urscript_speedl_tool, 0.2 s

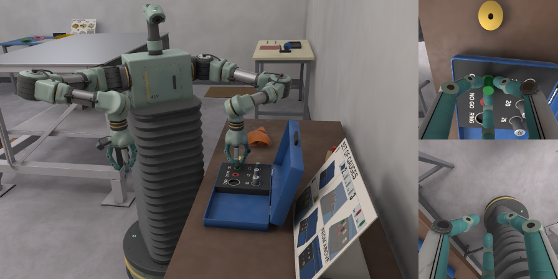R -330 601 1155, 0 100 0, -39 0 92, 35, tips 0 -26 146, 23 13 147, -22 13 147. L 86 677 1299, 0 100 0, 91 0 42, 19, tips 0 18 146, 15 -9 146, -14 -8 146. Base. Camera 735, -2 40 92, 100 4 0

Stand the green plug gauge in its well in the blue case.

speedl(in_tool([0.000, 0.000, 0.000, 0.00, 0.00, 0.00]), a=5) # right
rq_move(192) # right
set_thumb([0.000, 0.000, 0.000]) # right
set_index([0.000, 0.000, 0.000]) # right
set_middle([0.000, 0.000, 0.000]) # right
speedl(in_tool([0.000, 0.000, 0.000, 0.00, 0.00, 0.00]), a=5) # left
rq_move(194) # left
set_thumb([0.000, 0.025, -0.001]) # left
set_index([0.024, -0.013, 0.004]) # left
set_middle([-0.027, -0.016, 0.001]) # left
set_base([0.000, 0.000, 0.00])
